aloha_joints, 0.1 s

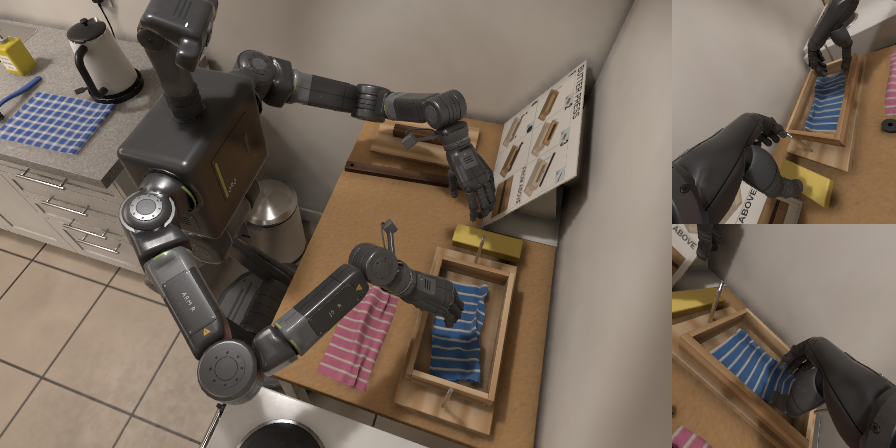R joints 78 40 -79 103 44 -67 57, 565 -125 137, 14 3 -99, 97 18 14, 34, tips 15 22 124, 21 71 125, 4 71 126, -13 72 122, -28 74 109. L joints 58 30 -36 93 60 -77 -8, 573 124 184, 15 -7 -99, -68 71 -15, 69, tips 15 -4 125, 21 -89 126, 4 -89 125, -13 -89 122, -27 -90 109. Torso joints 316. Base. Camera 563 -576 1045, -24 53 -81, 94 33 -6
[1.009, 0.515, -0.623, 1.619, 1.044, -1.338, -0.133, 0.72, 0.015, -0.004, 0.125, 0.021, -0.089, 0.126, 0.004, -0.089, 0.125, -0.013, -0.089, 0.122, -0.027, -0.090, 0.109, 1.357, 0.700, -1.378, 1.792, 0.762, -1.163, 0.994, 0.36, 0.015, 0.022, 0.124, 0.021, 0.071, 0.125, 0.004, 0.071, 0.126, -0.013, 0.072, 0.122, -0.028, 0.074, 0.109, 0.316, 0.000, 0.000, 0.000]

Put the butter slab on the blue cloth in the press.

[0.970, 0.621, -0.601, 1.716, 1.271, -1.418, -0.318, 0.72, 0.015, -0.005, 0.125, 0.021, -0.089, 0.126, 0.004, -0.089, 0.125, -0.013, -0.090, 0.122, -0.027, -0.091, 0.109, 1.355, 0.818, -1.391, 1.970, 0.797, -1.228, 1.056, 0.36, 0.015, 0.022, 0.124, 0.021, 0.071, 0.125, 0.004, 0.071, 0.126, -0.013, 0.072, 0.122, -0.028, 0.074, 0.109, 0.316, 0.000, 0.000, 0.000]
